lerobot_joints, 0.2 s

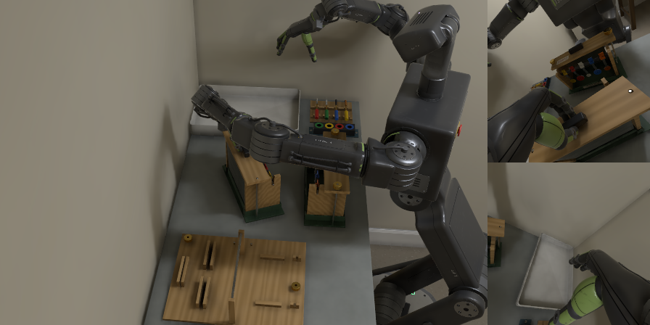R joints 87 58 -58 117 -109 96 -129, 470 -248 329, 0 0 -100, 100 1 0, 96, tips 15 -12 123, 21 106 124, 4 106 125, -13 107 122, -28 104 102. L joints 97 17 -108 54 142 -92 -106, 509 86 188, -2 0 -100, 74 67 -2, 11, tips 15 -33 124, 24 -59 125, 7 -60 125, -10 -42 56, -22 -42 51. Torso joints 448. Base. Camera -61 1376 1390, 30 -68 -67, -92 -40 -1
{"right_j1.pos": 87.5, "right_j2.pos": 58.5, "right_j3.pos": -58.1, "right_j4.pos": 116.9, "right_j5.pos": -108.6, "right_j6.pos": 95.8, "right_j7.pos": -128.6, "right_grip.pos": 100, "right_thumb_x.pos": 14.9, "right_thumb_y.pos": -12.0, "right_thumb_z.pos": 123.1, "right_index_x.pos": 21.1, "right_index_y.pos": 105.6, "right_index_z.pos": 124.2, "right_middle_x.pos": 3.9, "right_middle_y.pos": 106.3, "right_middle_z.pos": 125.3, "right_ring_x.pos": -12.5, "right_ring_y.pos": 106.7, "right_ring_z.pos": 121.6, "right_little_x.pos": -28.1, "right_little_y.pos": 104.4, "right_little_z.pos": 102.2, "left_j1.pos": 97.5, "left_j2.pos": 17.4, "left_j3.pos": -108.0, "left_j4.pos": 54.1, "left_j5.pos": 141.7, "left_j6.pos": -91.9, "left_j7.pos": -105.6, "left_grip.pos": 12, "left_thumb_x.pos": 15.2, "left_thumb_y.pos": -33.1, "left_thumb_z.pos": 123.9, "left_index_x.pos": 23.9, "left_index_y.pos": -59.2, "left_index_z.pos": 125.3, "left_middle_x.pos": 6.8, "left_middle_y.pos": -59.7, "left_middle_z.pos": 124.7, "left_ring_x.pos": -9.7, "left_ring_y.pos": -42.4, "left_ring_z.pos": 55.9, "left_little_x.pos": -21.9, "left_little_y.pos": -41.6, "left_little_z.pos": 50.5, "t1.pos": 448.5, "forward.pos": 0.0, "left.pos": 0.0, "turn_left.pos": 0.0}

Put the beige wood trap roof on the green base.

{"right_j1.pos": 87.5, "right_j2.pos": 58.5, "right_j3.pos": -58.1, "right_j4.pos": 116.9, "right_j5.pos": -108.6, "right_j6.pos": 95.8, "right_j7.pos": -128.6, "right_grip.pos": 100, "right_thumb_x.pos": 14.9, "right_thumb_y.pos": -12.0, "right_thumb_z.pos": 123.1, "right_index_x.pos": 21.1, "right_index_y.pos": 105.6, "right_index_z.pos": 124.2, "right_middle_x.pos": 3.9, "right_middle_y.pos": 106.3, "right_middle_z.pos": 125.3, "right_ring_x.pos": -12.6, "right_ring_y.pos": 106.7, "right_ring_z.pos": 121.6, "right_little_x.pos": -28.2, "right_little_y.pos": 104.3, "right_little_z.pos": 102.2, "left_j1.pos": 96.2, "left_j2.pos": 17.3, "left_j3.pos": -107.9, "left_j4.pos": 53.8, "left_j5.pos": 140.9, "left_j6.pos": -91.2, "left_j7.pos": -106.2, "left_grip.pos": 0, "left_thumb_x.pos": 17.2, "left_thumb_y.pos": -46.1, "left_thumb_z.pos": 119.9, "left_index_x.pos": 22.7, "left_index_y.pos": -52.6, "left_index_z.pos": 123.1, "left_middle_x.pos": 6.3, "left_middle_y.pos": -52.9, "left_middle_z.pos": 121.8, "left_ring_x.pos": -10.7, "left_ring_y.pos": -43.4, "left_ring_z.pos": 55.9, "left_little_x.pos": -21.4, "left_little_y.pos": -41.2, "left_little_z.pos": 51.4, "t1.pos": 448.5, "forward.pos": -0.1, "left.pos": -0.1, "turn_left.pos": 0.0}
